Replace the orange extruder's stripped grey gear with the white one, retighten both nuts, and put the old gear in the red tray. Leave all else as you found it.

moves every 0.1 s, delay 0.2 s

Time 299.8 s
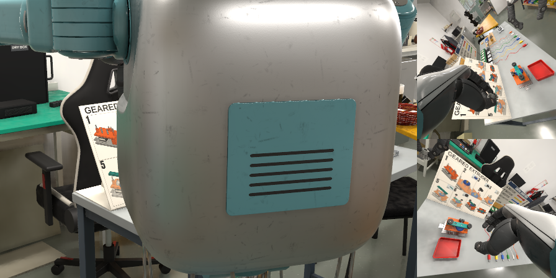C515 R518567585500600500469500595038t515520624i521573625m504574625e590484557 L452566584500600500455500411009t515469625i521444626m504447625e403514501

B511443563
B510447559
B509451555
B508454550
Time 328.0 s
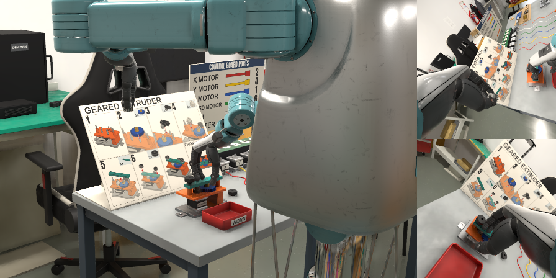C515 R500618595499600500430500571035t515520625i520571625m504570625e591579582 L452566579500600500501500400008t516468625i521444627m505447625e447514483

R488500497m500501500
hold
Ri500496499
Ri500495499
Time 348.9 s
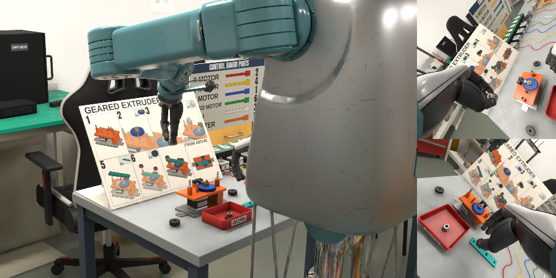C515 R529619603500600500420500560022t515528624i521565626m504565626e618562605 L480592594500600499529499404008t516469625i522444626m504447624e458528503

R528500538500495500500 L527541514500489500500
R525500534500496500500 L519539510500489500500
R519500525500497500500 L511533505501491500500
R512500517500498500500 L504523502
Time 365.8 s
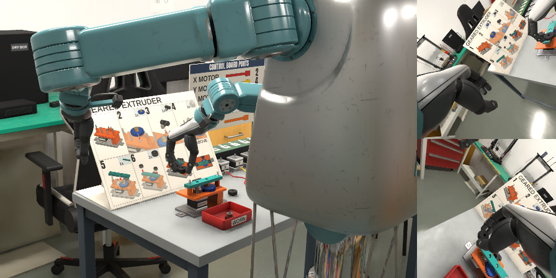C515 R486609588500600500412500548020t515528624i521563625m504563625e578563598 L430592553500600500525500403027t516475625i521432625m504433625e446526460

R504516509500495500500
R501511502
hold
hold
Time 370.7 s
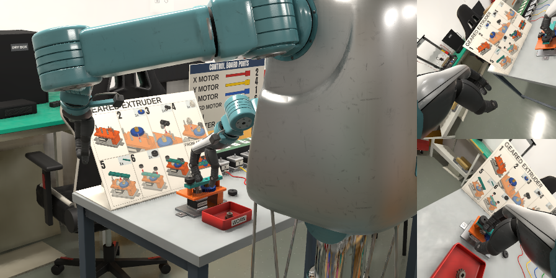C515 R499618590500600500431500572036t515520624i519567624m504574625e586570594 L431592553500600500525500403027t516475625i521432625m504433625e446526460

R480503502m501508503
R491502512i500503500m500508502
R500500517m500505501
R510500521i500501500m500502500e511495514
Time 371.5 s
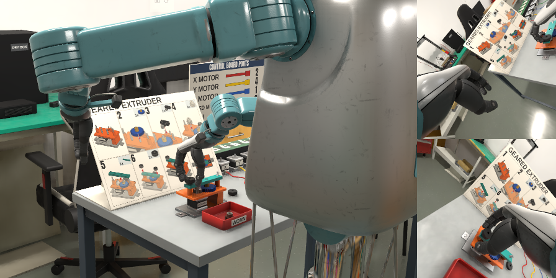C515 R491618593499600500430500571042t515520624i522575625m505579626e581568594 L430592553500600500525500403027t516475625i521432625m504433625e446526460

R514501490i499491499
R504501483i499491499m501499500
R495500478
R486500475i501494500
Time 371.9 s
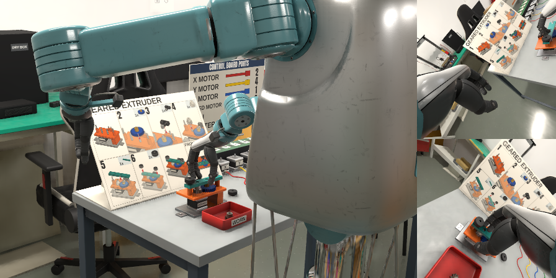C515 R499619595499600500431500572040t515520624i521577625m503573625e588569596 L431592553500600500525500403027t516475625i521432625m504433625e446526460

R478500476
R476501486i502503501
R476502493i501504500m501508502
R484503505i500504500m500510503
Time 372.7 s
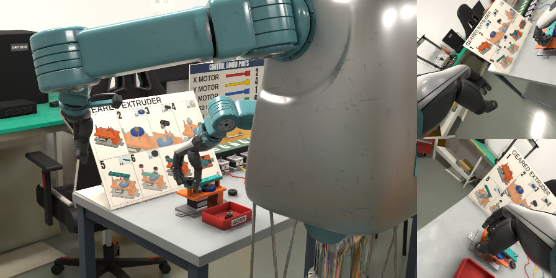C515 R489619587500600499430500572038t515520624i521572625m505574625e578570590 L430592553500600500525500403027t516475625i521432625m504433625e446526460

R519501529m499496499
R504501524m499496499
R484499513
R470499494
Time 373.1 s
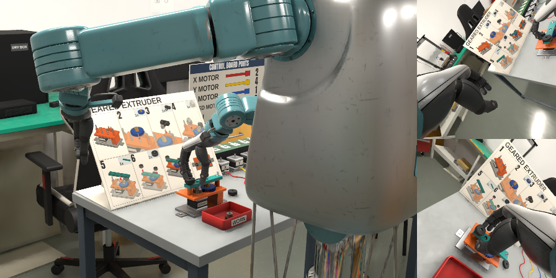C515 R494619599500600500430500572040t515520624i522574625m504577626e584567596 L430592553500600500525500403027t516475625i521432625m504433625e446526460

R469499477m500499500
R485499466t505503500
R504499470t508508500
R519501489t502503500
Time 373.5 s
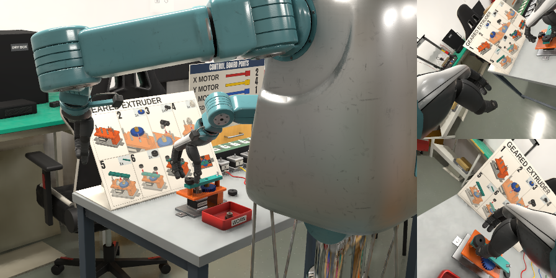C515 R486619598500600499430501572045t509513624i521573625m504574625e576566593 L431592553500600500525500403027t516475625i521432625m504433625e446526460

R522501509t500501500e520501512
R515501513t499500500
Rm500494499
Rm500494499
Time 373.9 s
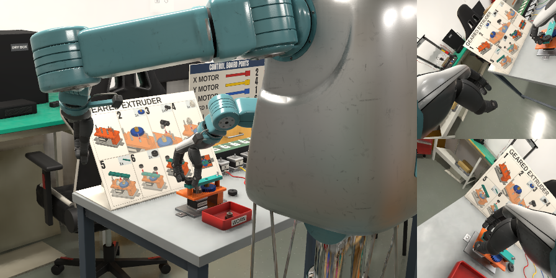C515 R490619592499600500430499571040t516521624i521573625m504578626e579568592 L430592553500600500525500403027t516475625i521432625m504433625e446526460

R502501499
Ri499498500m500494498
R507501504
R515501512i499497500m500493498
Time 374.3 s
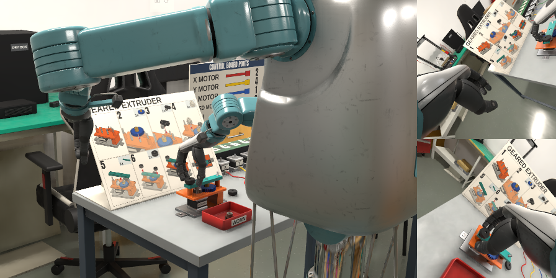C515 R491619594499600500430500571040t515521624i522575625m504576626e581568594 L430592553500600500525500403027t516475625i521432625m504433625e446526460

R511501518
R493501521i499493499m500499500
R475500511i500498500m500503501
R467500489i500501500
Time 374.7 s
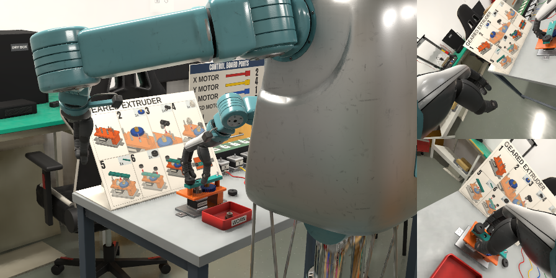C515 R495619598500600500430500572036t515521624i521574626m504570624e585568596 L430592553500600500525500403027t516475625i521432625m504433625e446526460

R477499472
R494499465t508507500e492505488
R513501479
R522501501t501501500
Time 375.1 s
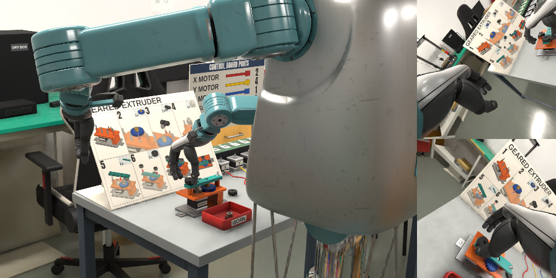C515 R485619596500600499430500571041t512516624i521573625m504573625e575567592 L431592553500600500525500403027t516475625i521432625m504433625e446526460

R524500517
R525502523
R513501522i500499500m499495499
R494501522
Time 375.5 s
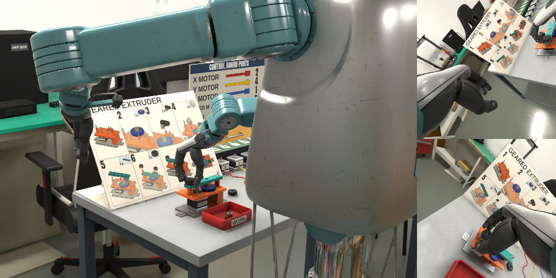C515 R491619593499600500430499571040t516521624i521574625m505578626e581568593 L430592553500600500525500403027t516475625i521432625m504433625e446526460

R475500511i500498500
R466500489e467495488
R476499472e475499486
R495498465t507507500
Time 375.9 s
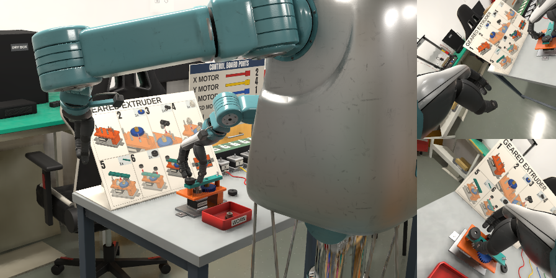C515 R490619601500600499430500572038t515520624i521573625m504573625e580567595 L431592553500600500525500403027t516475625i521432625m504433625e446526460

R513500479
R522501501
R523501519
R524502529m500497499
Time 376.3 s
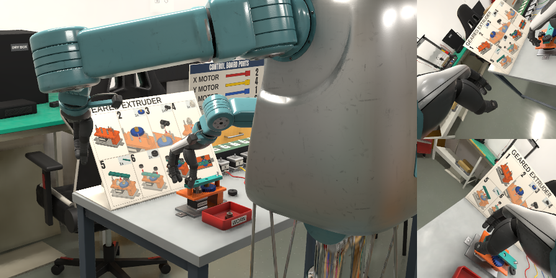C515 R487619590500600500430500572038t515520624i521573626m504573625e576568591 L430592553500600500525500403027t516475625i521432625m504433625e446526460

R511501520m500495499
R491502502m500499500
R481501492
R487501493
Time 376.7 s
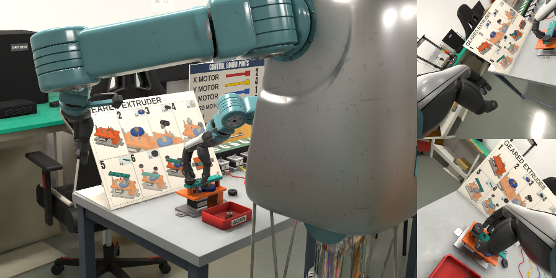C515 R495619599500600500430500572038t515521624i521574626m504573625e584568596 L431592553500600500525500403027t516475625i521432625m504433625e446526460

R497500498
hold
hold
hold
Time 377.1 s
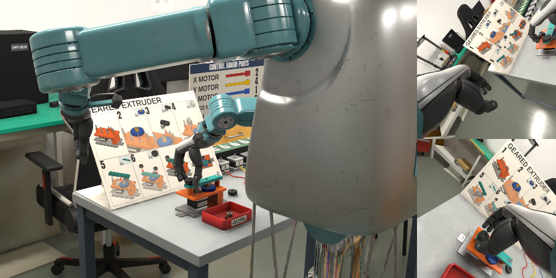C515 R489620596500600500430500572037t515521624i521573626m504573625e579568593 L430592553500600500525500403027t516475625i521432625m504433625e446526460

hold
hold
hold
Rt500504500i500494500m500495500
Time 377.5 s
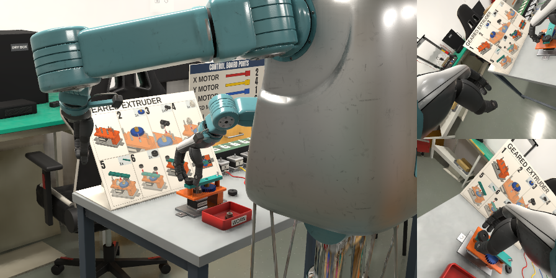C515 R489620596500600500430500572037t515521624i521573626m504573625e579568593 L430592553500600500525500403027t516475625i521432625m504433625e446526460

hold
Rt500504500i500494500m500495500
Rt500504500i500494500m500495500
Rt499504500i500494500m500495500
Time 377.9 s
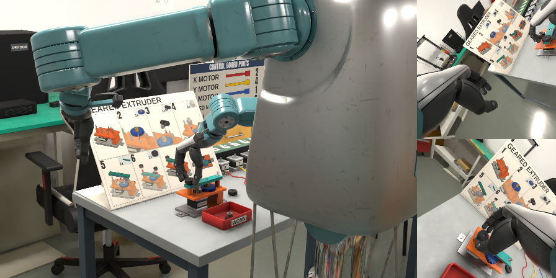C515 R490620596500600500430500572031t516523624i521569626m504569625e579568593 L430592553500600500525500403027t516475625i521432625m504433625e446526460

Rt499504500i500494500m500495500
Rt499500500i500499499m500495500
Rt500504499i500495498m500499499
Rt501512497i500491497m500497498
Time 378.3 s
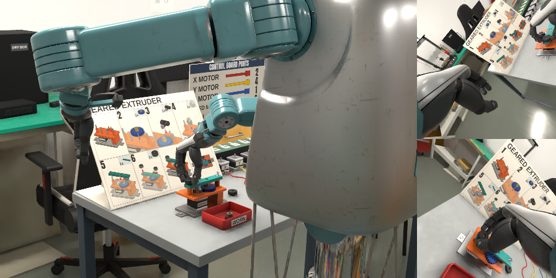C515 R489619596500600500430500572022t515526625i521564626m504563626e579568593 L430592553500600500525500403027t516475625i521432625m504433625e446526460

Rt501516496i499488497m500496498
R500500500500512500500e492501494
R500500500500534500500t501515496
R500500501500551499500i499488496m501495498
R501501500500557499500t504517495m501494498e455495463
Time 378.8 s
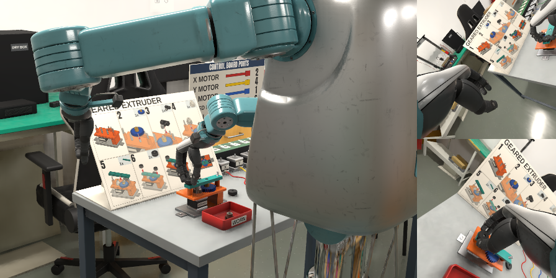C515 R489620596499600499440500580020t514528624i521562626m504563625e578568592 L431592553500600500525500403027t516475625i521432625m504433625e446526460

R502500499501546499500t505519494i499487495m501493497e461487477
R502500499501524499500t507520494i499486495m500492497
Rt508520494
R502500499500501500500
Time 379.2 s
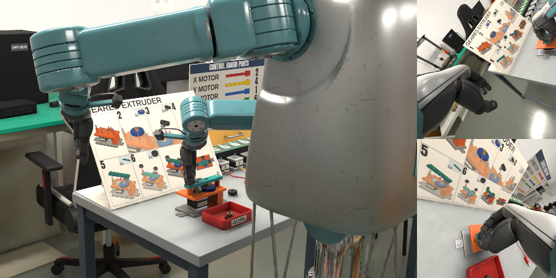C515 R489620597500600500504500600020t511529624i521562625m505565625e563566580 L430592553500600500525500403027t516475625i521432625m504433625e446526460

hold
Rt507515496i499489497m500493498
Rt502505499i500496499m500498499
Rt500499500i500501500m500501500e499497503
Rt500499500m500501500
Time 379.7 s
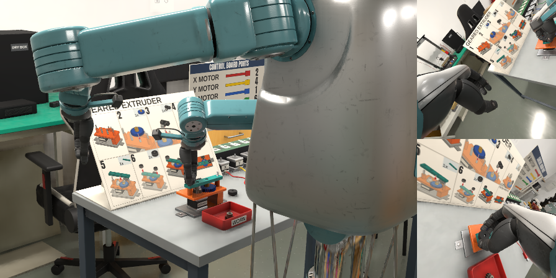C515 R489620597500600500506500600020t511529624i522562626m504565626e561566579 L430592553500600500525500403027t516475625i521432625m504433625e446526460

R501499500t500498500i499501500m500501500e499496506
R501494500t500497500i499502500m500502500
R502487501500499500500t501494500i499507499m500505499
R504482505500493500500t502494500i499510499m500507499
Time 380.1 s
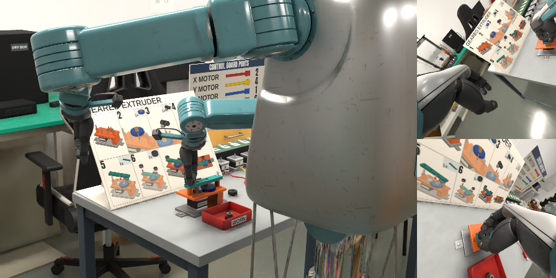C515 R489619596500600500506500600024t511527624i522565626m504567626e561565580 L430592553500600500525500403027t516475625i521432625m504433625e446526460

R509481511500487500500t503496500i500508499
R519485521500484500500i500503500m500502500
R528490529499483500500t502499500
R533494535499485500500i500499500
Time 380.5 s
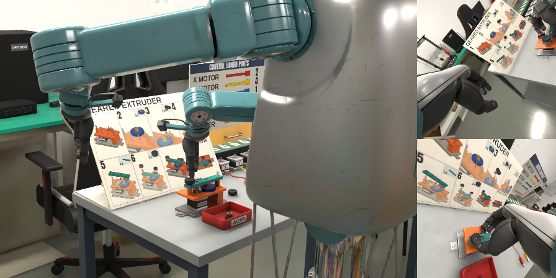C515 R491613598500600501497499600037t513521624i521574625m504573625e565564586 L430592553500600500525500403027t516475625i521432625m504433625e446526460

R535497538500486500500i500499500
R534502537500486499500
R533506536500484499500
R529513532500483500500
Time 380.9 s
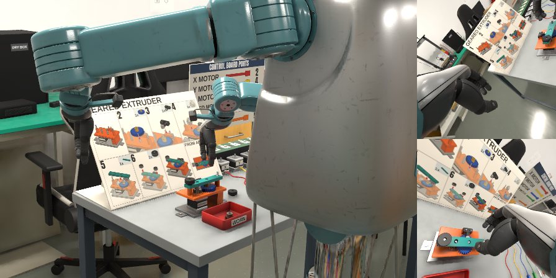C515 R504610613499600500474500597038t515520624i521574625m504573625e584564600 L431592553500600500525500403027t516475625i521432625m504433625e446526460

R525519527500483501500
R520526521500483500500
R515532516500483500500
R510536511500484500500
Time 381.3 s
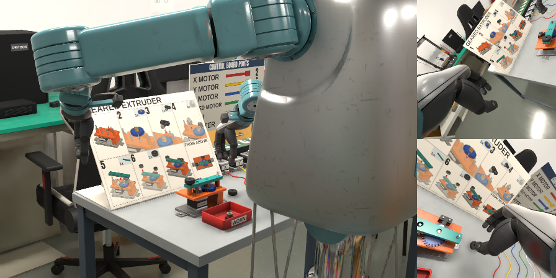C515 R516615626500600500452500588038t515520624i521573625m504573625e602561607 L431592553500600500525500403027t516475625i521432625m504433625e446526460

R506534506500486500500e505500500
R503526503500491500500
R501516501500496501500
R499507499
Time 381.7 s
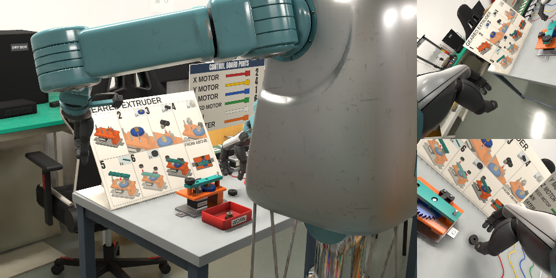C515 R521629631501600500433500574038t515520624i521573625m504573625e608560607 L431592553500600500525500403027t516475625i521432625m504433625e446526460

hold
R500500500
hold
hold
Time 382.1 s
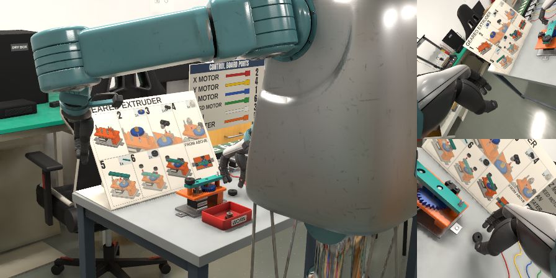C515 R521633631500600500430500572038t515520624i521573625m504573625e607561607 L430592553500600500525500403027t516475625i521432625m504433625e446526460

hold
R499505502
R499510504
R499514503
R499515502
R499514501
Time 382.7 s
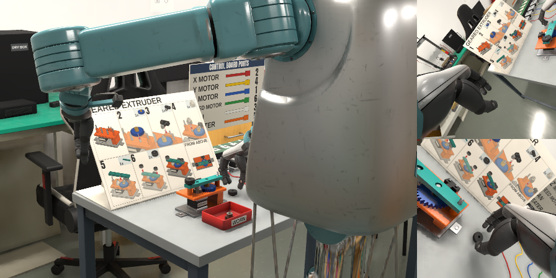C515 R521635632500600500430500572038t515520624i521573625m504573625e606562606 L430592553500600500525500403027t516475625i521432625m504433625e446526460

R500510500
R500505499
hold
R500500501
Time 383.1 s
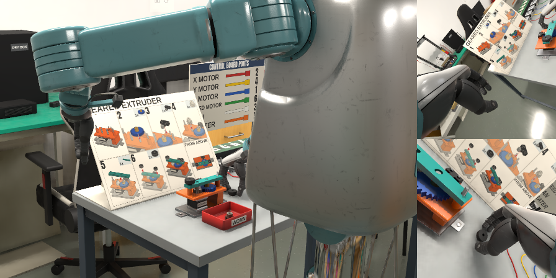C515 R520641633500600500430500572038t515520624i521573625m504573625e604564605 L430592553500600500525500403027t516475625i521432625m504433625e446526460

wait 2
Rt500504500i500496500m500495500
hold
Ri500496500m500495500
Rt500503500i500496500m500495500
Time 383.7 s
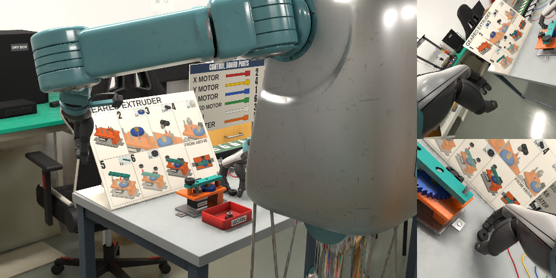C515 R520641633500600500430500572036t515521624i521572625m504572625e604564604 L430592553500600500525500403027t516475625i521432625m504433625e446526460

Rt500503500i500496500m500495500
Ri500496500m500495500
Rt500503500i500496500m500495500
Rt500499500i500495500m500495500
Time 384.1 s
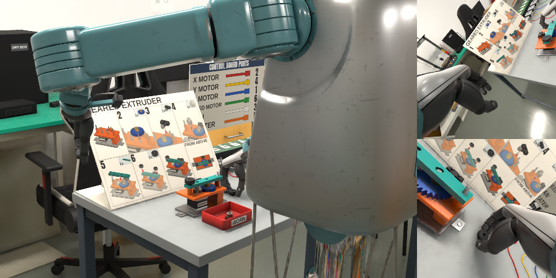C515 R520641633500600500430500572026t515525624i521567625m504565625e604564604 L430592553500600500525500403027t516475625i521432625m504433625e446526460

Rt500501500i500499500m501500500
Rt501507499i500497499m500500499
Rt501513497i500495498m500499499
Rt501514497i499493498m500497499
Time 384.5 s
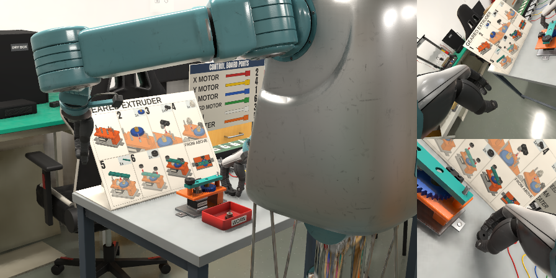C515 R520641633500600500430500572023t515524624i521564626m504561626e604564604 L430592553500600500525500403027t516475625i521432625m504433625e446526460

R500496500t501513497i499491498m500495499
R500489500m500494498
R500477500500498500500i500491497
R499465499500494500500
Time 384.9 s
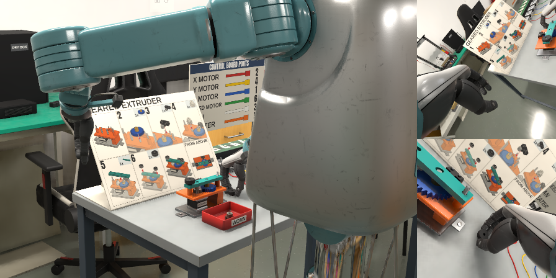C515 R521641633500600500430500572020t515528624i521565625m504562625e604564605 L430592553500600500525500403027t516475625i521432625m504433625e446526460

R499455498500491500500
R497450496499490500500e511474519
R493452491499489499500
R489458484500487499500
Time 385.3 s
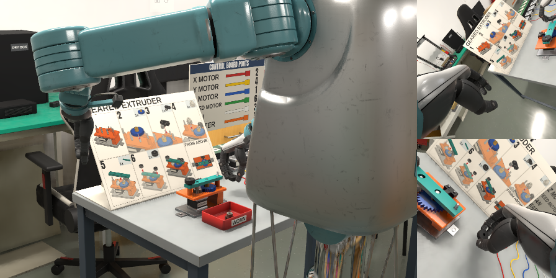C515 R520627632499600501425499566020t515527624i521564625m503561625e609558609 L430592553500600500525500403027t516475625i521432625m504433625e446526460

R483470475500486500500
R479485469499487500500
R478501468499488500500
R481512474500489500500
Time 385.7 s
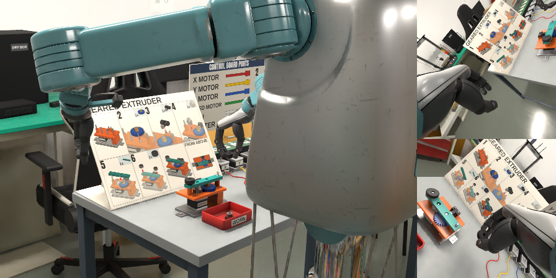C515 R516610626500600501415499552020t515527624i522564625m503561625e610551614 L430592553500600500525500403027t516475625i521432625m504433625e446526460

R488517483500492500500
R495515493500496500500
R500510499500498500500
R501505500
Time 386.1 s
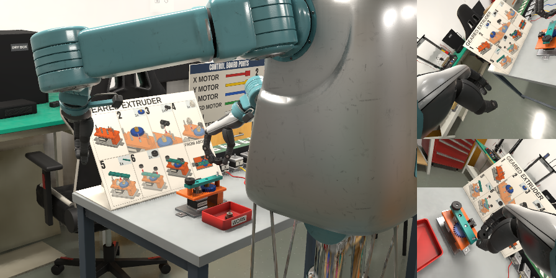C515 R509613615500600500408500538020t515527624i522564625m504561625e603554613 L430592553500600500525500403027t516475625i521432625m504433625e446526460

R500502500
hold
hold
hold
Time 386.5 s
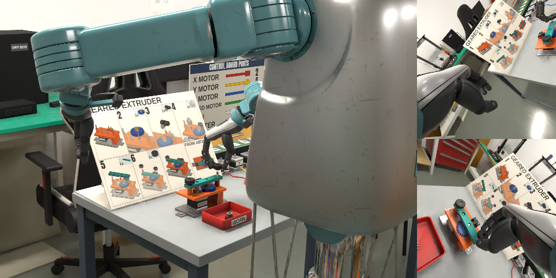C515 R508615615500600500407500537020t515527624i522564625m504561625e603555612 L430592553500600500525500403027t516475625i521432625m504433625e446526460

R500501500
R501503501500502500500
R501504501500508500500
R500504500500515500500
R500505500500518500500
R500506500500519500500e493510492
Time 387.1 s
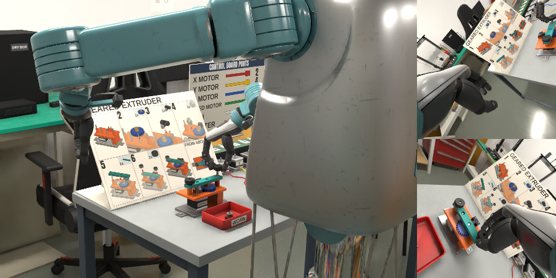C515 R509617615500600500409500541020t515527624i522564625m503561625e603556611 L430592553500600500525500403027t516475625i521432625m504433625e446526460

R500505500500519500500
R500505500500518500500
R500503500501512500500
hold
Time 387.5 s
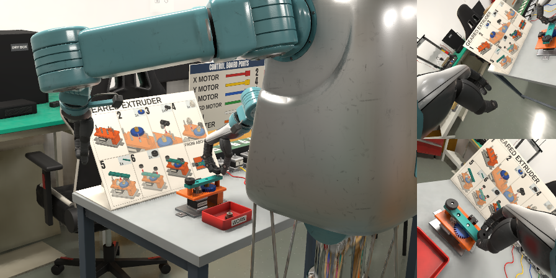C515 R509619615500600500423500564020t515527624i522564625m503561625e600560608 L430592553500600500525500403027t516475625i521432625m504433625e446526460

R500501500500500500500
hold
hold
Rt501507498i499496499m500498499
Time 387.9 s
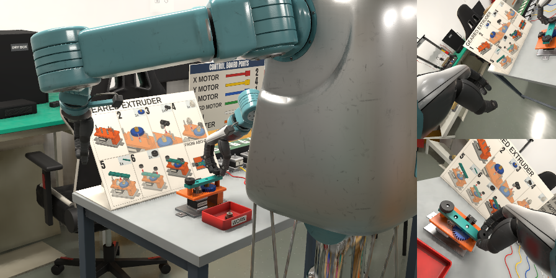C515 R508619615500600500430500572020t515527624i522564625m503561625e599562606 L430592553500600500525500403027t516475625i521432625m504433625e446526460

Rt500499500i500499500m500499500
Ri500501500m500501500
R501501499t500499500i500502500m500502500
R505499494t500498500i500502500m500503500
R509497490t500497500i500503500m500503500
R515497496t500494500i500506499m500509499
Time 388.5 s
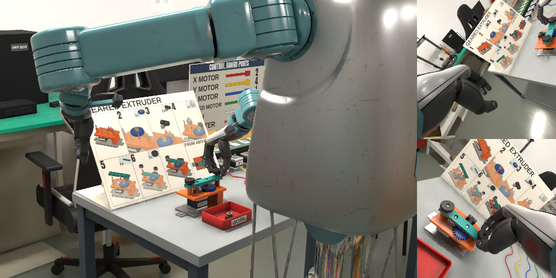C515 R509619615500600500430500571024t514525624i521566625m503563625e599562606 L430592553500600500525500403027t516475625i521432625m504433625e446526460

R520499502t501496500i499503499m501507498
R521499502
R518500497m501501500
R510500489i499491499
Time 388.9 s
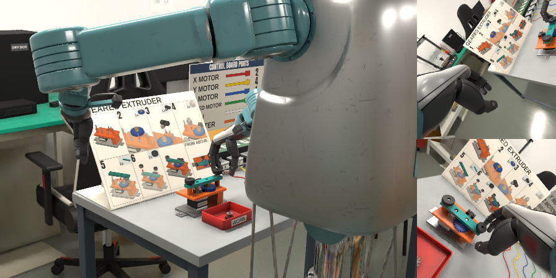C515 R515618614500600500430500571042t515521624i522582626m504574625e604562606 L430592553500600500525500403027t516475625i521432625m504433625e446526460

R501500482i500491499
R491499479i500494499
R482499476i501494499e482506494
R475499480i503500501e476505495
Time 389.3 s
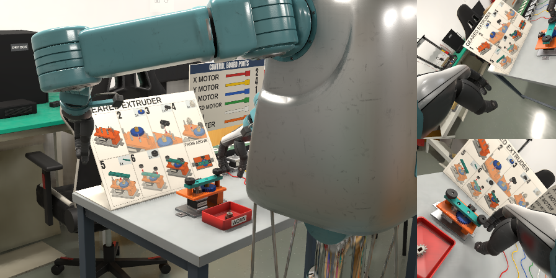C515 R519619611500600501431500572039t515520624i518574625m504574625e608562606 L431592553500600500525500403027t516475625i521432625m504433625e446526460

R473500487i502502501m501502501
R478502499i501502501m501507503
R486502509i500502500m501508503
R497500517m500506502
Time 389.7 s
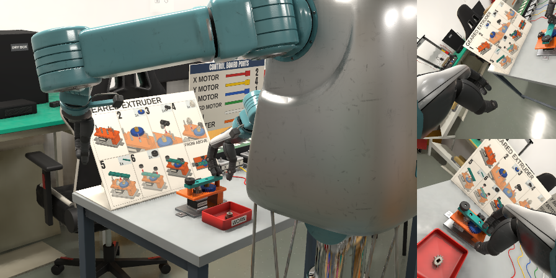C515 R510618603500600500430500572035t515520624i521571625m504569624e600565603 L431592552500600500525500403027t516475625i521432625m504433625e446526460

R506500520i500501500m500505501
R515500523m499504501
R522501523
R523501513m498495499
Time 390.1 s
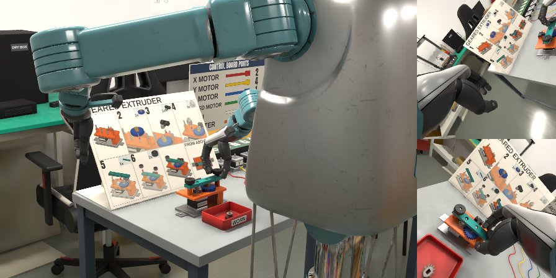C515 R508618609499600500429500571041t515520624i521573625m506580627e598564604 L430592552500600500525500403027t516475625i521432625m504433625e446526460

R523501504m499496499
R516501493i498492500m500496499
R508501485i499491499
R498500480i500491499
